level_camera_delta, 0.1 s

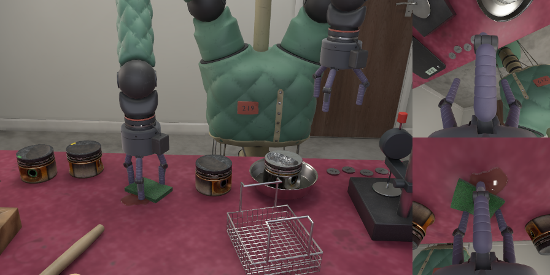R -135 464 774, 0 100 0, -89 0 -45, 66. L 293 306 875, 0 100 0, -100 0 5, 102. Camera 475, 0 41 91, 100 0 0

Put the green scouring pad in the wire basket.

R480502482500500500499 L500500500
